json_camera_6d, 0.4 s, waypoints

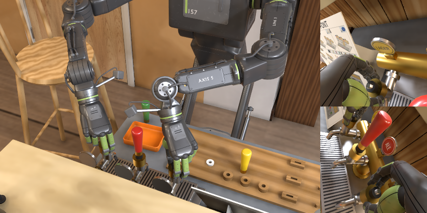R -160 111 1151, 2 76 65, 40 59 -70, 29, tips 15 25 124, 24 69 125, 5 69 125, -10 42 56, -22 42 51. L 40 168 1078, 1 76 65, -41 -59 70, 29, tips 15 -24 124, 24 -68 125, 7 -69 125, -10 -41 56, -22 -41 51. Base. Camera 985, -2 -76 -65
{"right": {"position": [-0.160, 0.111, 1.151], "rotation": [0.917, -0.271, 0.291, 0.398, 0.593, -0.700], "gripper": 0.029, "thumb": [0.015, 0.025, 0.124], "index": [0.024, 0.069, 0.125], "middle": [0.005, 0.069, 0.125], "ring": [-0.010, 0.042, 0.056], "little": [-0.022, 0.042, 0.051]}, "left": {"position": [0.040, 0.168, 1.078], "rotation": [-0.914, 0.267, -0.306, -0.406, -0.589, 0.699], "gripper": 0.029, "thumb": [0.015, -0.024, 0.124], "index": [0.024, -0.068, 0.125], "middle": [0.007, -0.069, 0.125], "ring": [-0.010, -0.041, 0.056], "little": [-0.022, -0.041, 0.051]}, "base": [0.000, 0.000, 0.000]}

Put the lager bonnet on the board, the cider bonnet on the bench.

{"right": {"position": [-0.160, 0.108, 1.149], "rotation": [0.763, -0.436, 0.477, 0.646, 0.486, -0.588], "gripper": 0.014, "thumb": [0.017, 0.051, 0.115], "index": [0.022, 0.054, 0.121], "middle": [0.005, 0.055, 0.120], "ring": [-0.010, 0.043, 0.056], "little": [-0.021, 0.041, 0.051]}, "left": {"position": [0.038, 0.165, 1.076], "rotation": [-0.762, 0.431, -0.483, -0.647, -0.489, 0.585], "gripper": 0.014, "thumb": [0.018, -0.053, 0.114], "index": [0.022, -0.054, 0.121], "middle": [0.006, -0.053, 0.119], "ring": [-0.010, -0.043, 0.056], "little": [-0.021, -0.041, 0.051]}, "base": [0.000, 0.000, -0.001]}
